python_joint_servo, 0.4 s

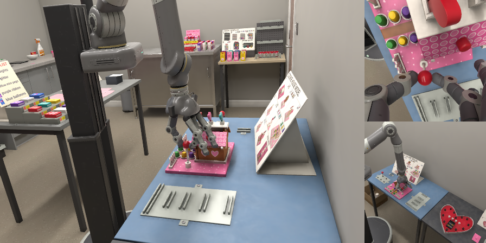R joints 46 46 0 126 3 6 -20, 351 -295 110, 4 -2 -100, 85 -53 5, 22, tips 0 -25 175, 30 95 176, 0 21 177, -30 95 176. Torso joints 987. Base. Camera 410 -1261 546, -6 94 -34, 100 4 -9
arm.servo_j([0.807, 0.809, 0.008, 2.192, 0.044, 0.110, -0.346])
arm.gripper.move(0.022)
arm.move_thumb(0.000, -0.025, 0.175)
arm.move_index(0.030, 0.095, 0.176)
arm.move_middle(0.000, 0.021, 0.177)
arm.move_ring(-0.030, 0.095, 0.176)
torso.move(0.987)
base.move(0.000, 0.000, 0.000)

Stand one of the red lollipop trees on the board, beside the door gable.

arm.servo_j([0.811, 0.838, 0.010, 2.181, 0.048, 0.088, -0.342])
arm.gripper.move(0.008)
arm.move_thumb(0.000, -0.016, 0.172)
arm.move_middle(0.000, 0.007, 0.173)
